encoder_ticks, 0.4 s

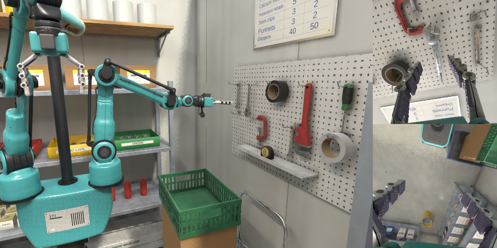R joints -29 24 47 0 90 29, 454 62 1520, 0 0 -100, 0 100 0, 116. L joints 90 6 115 5 5 -5, 31 867 1423, 0 100 -9, -100 0 0, 60. Torso joints 285. Camera 1183 160 1557, -91 36 -19, 37 93 -1
1714,2326,2580,2048,3072,2382,116,3074,2114,3351,2104,2104,1994,60,285

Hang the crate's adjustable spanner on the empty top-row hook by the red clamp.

done
